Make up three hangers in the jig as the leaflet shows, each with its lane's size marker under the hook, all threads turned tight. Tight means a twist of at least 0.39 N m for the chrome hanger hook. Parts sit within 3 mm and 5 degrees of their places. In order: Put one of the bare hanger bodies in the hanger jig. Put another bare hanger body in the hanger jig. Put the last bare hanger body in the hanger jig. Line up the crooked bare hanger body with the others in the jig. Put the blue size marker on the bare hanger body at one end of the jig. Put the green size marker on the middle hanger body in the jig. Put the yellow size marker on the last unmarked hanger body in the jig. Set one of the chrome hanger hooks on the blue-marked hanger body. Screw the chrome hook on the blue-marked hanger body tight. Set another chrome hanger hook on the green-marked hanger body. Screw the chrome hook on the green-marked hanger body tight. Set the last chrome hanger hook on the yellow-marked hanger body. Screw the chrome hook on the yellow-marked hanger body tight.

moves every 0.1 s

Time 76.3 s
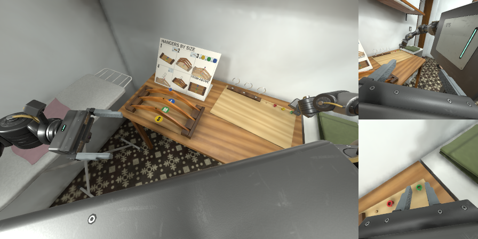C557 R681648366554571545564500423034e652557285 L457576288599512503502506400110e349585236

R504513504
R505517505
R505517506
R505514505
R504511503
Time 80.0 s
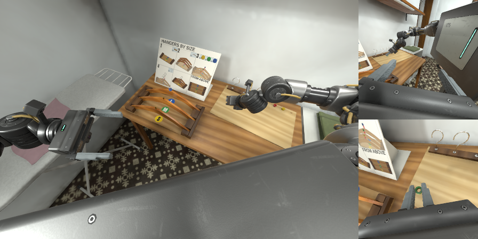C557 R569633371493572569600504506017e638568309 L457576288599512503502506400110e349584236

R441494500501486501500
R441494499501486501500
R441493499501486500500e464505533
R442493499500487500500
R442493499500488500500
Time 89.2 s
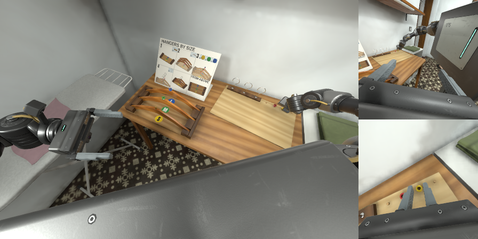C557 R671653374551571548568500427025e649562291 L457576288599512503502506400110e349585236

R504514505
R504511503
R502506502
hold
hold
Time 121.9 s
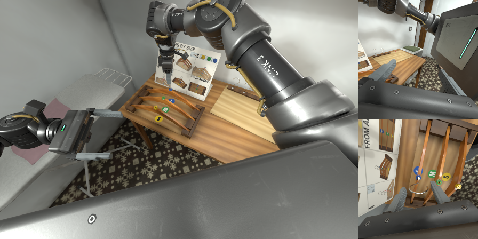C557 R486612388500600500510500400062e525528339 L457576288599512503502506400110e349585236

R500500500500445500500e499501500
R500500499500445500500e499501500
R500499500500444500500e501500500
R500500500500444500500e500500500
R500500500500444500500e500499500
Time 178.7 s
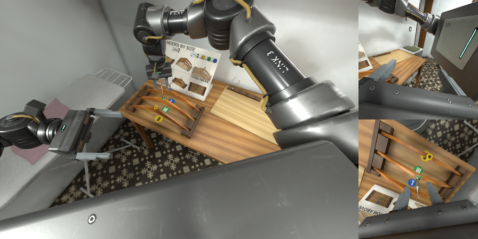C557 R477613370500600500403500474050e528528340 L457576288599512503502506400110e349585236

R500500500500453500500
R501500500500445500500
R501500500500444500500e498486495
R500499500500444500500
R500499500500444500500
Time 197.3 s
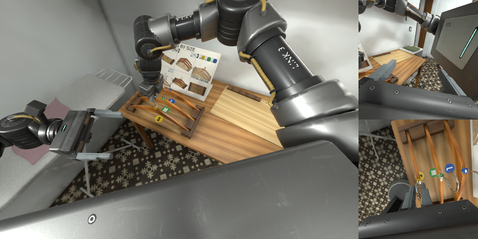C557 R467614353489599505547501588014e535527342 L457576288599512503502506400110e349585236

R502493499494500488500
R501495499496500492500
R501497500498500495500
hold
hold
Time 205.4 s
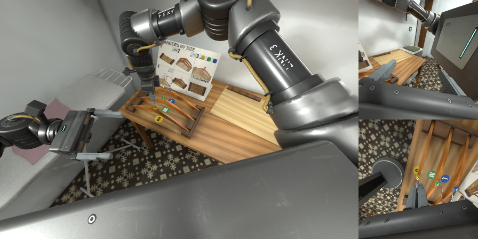C557 R468612353500600500504500600003e524522336 L457576288599512503502506400110e349585236

R500500500500556500500e502507503
R500500500500557500500
R500500500500557500500e500501500
R500500500500556500500e500500500
R500500500500557500500e500499500
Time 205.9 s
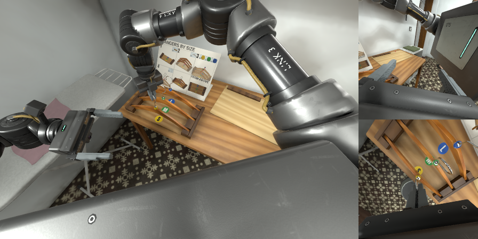C557 R468612353500600500588500548003e524524337 L457576288599512503502506400110e349585236

R500500500500557500500e500497499
R500500500500556500500e499498499
R500500500500557500500e500500500
R500500500500556500500e500500500
R500500500500557500500e500503501
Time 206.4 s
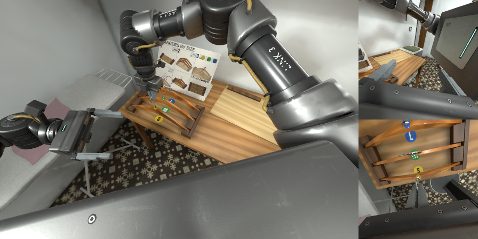C557 R468612353500600500585500448003e525524337 L457576288599512503502506400110e349585236

R500500500500557500500e499501500
R500500500500557500500e500500500
R500500500500556500500e500500500
R500500500500556500500e499498499
R500500500500557500500e500500500
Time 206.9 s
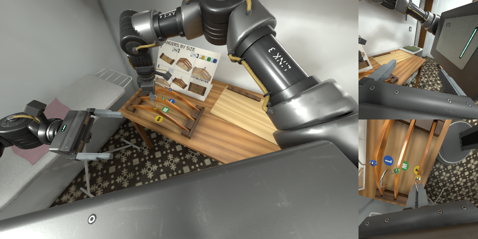C557 R468612353500600500499500400003e525524337 L457576288599512503502506400110e349585236

R500500500500557500500e500501500
R500500500500557500500e501502501
R500500500500556500500e501502501
R500500500500552500500
R500500500500533500500
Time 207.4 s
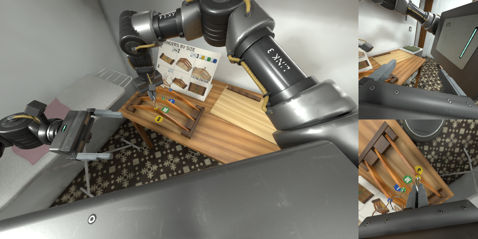C557 R468612353500600500414500449003e525526338 L457576288599512503502506400110e349585236

hold
R500500500500502500500
hold
R500500500500500500540
R500500500500499500540
R500500500500498500540
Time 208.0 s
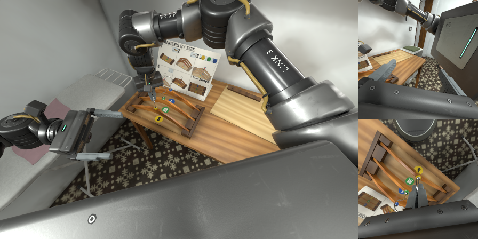C557 R468612353500600500409500459007e525527338 L457576288599512503502506400110e349585236

R500500500500493500540
R500500500500485500540e500494498
R501500500500469500500
R501500499500454500500
R500499500500445500500e498485494
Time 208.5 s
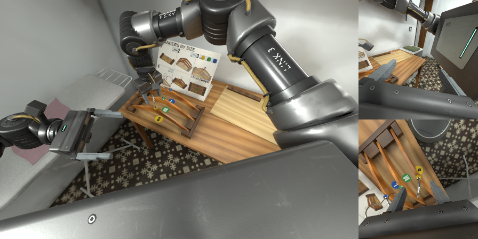C557 R468613353500600500435500424061e524524337 L457576288599512503502506400110e349585236

R500499500500443500500
R500499500500444500500
R500500500500444500500e496486492
R501500500500444500500
R501500500500444500500e498492495
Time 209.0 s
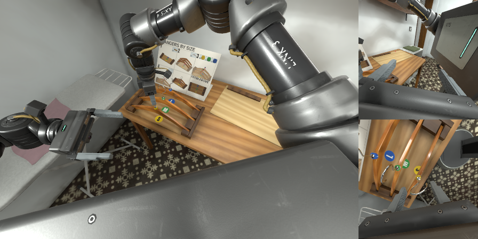C557 R468612353500600500534500406061e522516333 L457576288599512503502506400110e349585236

R500500500500444500500
R500500500500444500500e499498499
R500499500500444500500e501502502
R500500500500444500500e501503502
R500500500500443500500e500500500
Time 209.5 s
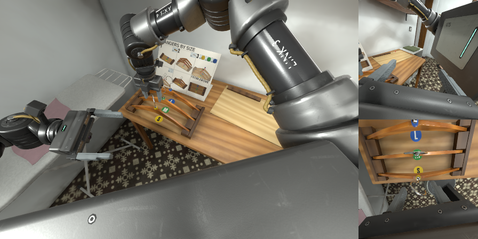C557 R468612353500600500598500481061e522515333 L457576288599512503502506400110e349585236

R500500500500444500500e500500500
R500499500500444500500e501500500
R500500500500444500500
R500500500500444500500e500498499
R501500500500443500500e502501502
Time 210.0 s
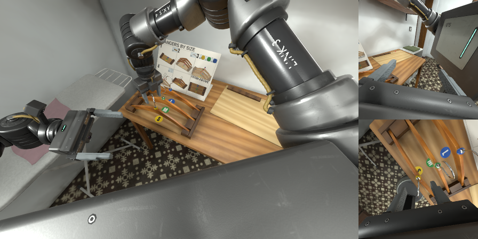C557 R467612353500600500566500575061e521514332 L457576288599512503502506400110e349585236

R501500500500444500500e502502502
R501500500500444500500e501500500
R500500499500444500500e500500500
R500499500500444500500e500501501
R500500500500443500500e500501501
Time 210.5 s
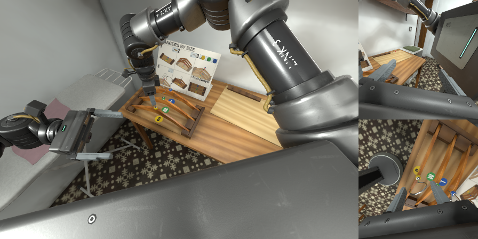C557 R468612353500600500469500595061e522515333 L457576288599512503502506400110e349585236

R500500500500443500500e499499499
R500500500500444500500e499499499
R500500500500446500460
R501500500500455500460
R501500499500467500460
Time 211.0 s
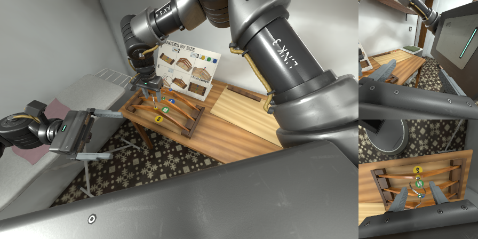C557 R468613353500600500404500528049e521513331 L457576288599512503502506400110e349585236

R500499500500482500460
R500500500500494500465
hold
hold
hold
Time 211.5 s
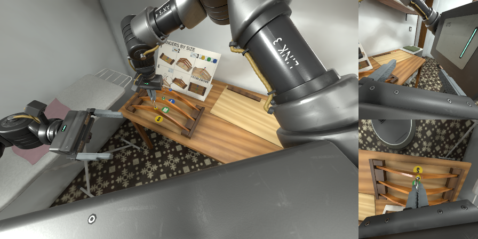C557 R468613353500600500401500512003e521512330 L457576288599512503502506400110e349585236

R500500500500503500500
R500500500500519500500
R500500500500537500500
R500500500499548500500
R500500500500554500500
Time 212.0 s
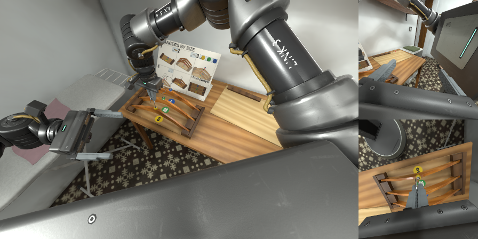C557 R468612353500600500416500554003e522515333 L457576288599512503502506400110e349585236

R500500500500557500500
R500500500500557500500
R500500500500556500500
R500500500500557500500
R500500500500557500500
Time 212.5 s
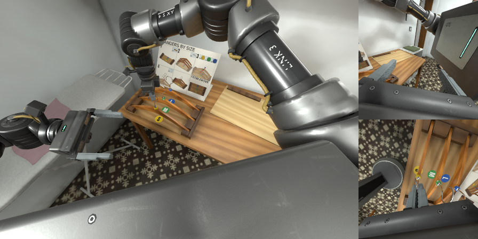C557 R468612353500600500505500600003e524522337 L457576288599512503502506400110e349585236

R500501500500556500500e502508503
R500501500501556500500e501503501
R499500500501557500500e500500500
R499500500500556500500e499498499
R500500501500556500500e500500500
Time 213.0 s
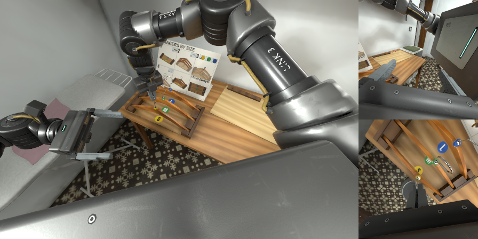C557 R468613353500600500589500546003e524524337 L457576288599512503502506400110e349585236

R500500501500556500500e501500500
R500500500500556500500e500500500
R500500500500556500500e501502501
R500500500500557500500e500500500
R500500500500557500500e500500500
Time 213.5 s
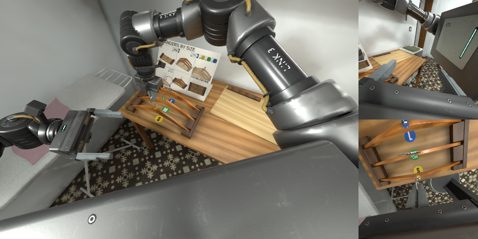C557 R468612353500600500584500446003e525525338 L457576288599512503502506400110e349585236

R500500500500556500500e500500500
R500500500500557500500e499498499
R500500500500556500500e500499500
R501500500500556500500e500499500
R501500500500557500500e500500500
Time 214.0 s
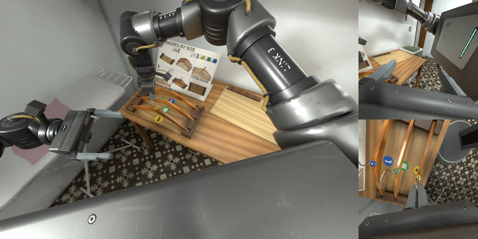C557 R468613353500600500497500400003e525524337 L457576288599512503502506400110e349585236

R501500499500557500500e500502501
R500500499500556500500e500500500
R500500500500556500500
R500500500500553500500
R500500501500534500500e503507503
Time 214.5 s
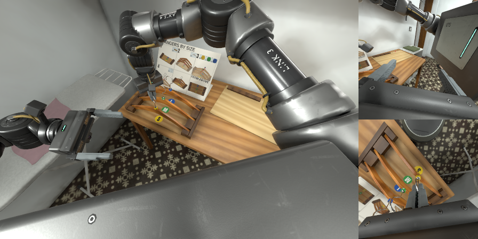C557 R468613353500600500413500450003e525527338 L457576288599512503502506400110e349585236

R501500500500513500500
R500500500
hold
R500500500500500500540
R500500500500499500540
